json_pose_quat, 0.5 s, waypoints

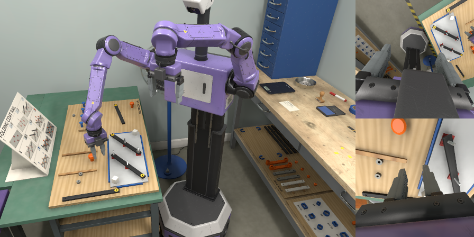R 518 -302 112, 0 1 -100, -89 45 1, 32. L 520 75 529, 0 0 -100, 0 -100 0, 94. Base. Camera 1272 517 1001, -74 -39 -54, -47 88 2
{"right": {"position": [0.518, -0.302, 0.112], "rotation": [0.000, -0.523, 0.852, 0.003], "gripper": 0.032}, "left": {"position": [0.520, 0.075, 0.529], "rotation": [0.000, 1.000, 0.000, 0.001], "gripper": 0.094}, "base": [0.000, 0.000, 0.000]}

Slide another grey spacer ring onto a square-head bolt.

{"right": {"position": [0.606, -0.352, 0.066], "rotation": [0.002, -0.363, 0.932, 0.001]}, "left": {"rotation": [0.000, 1.000, 0.000, 0.000]}}
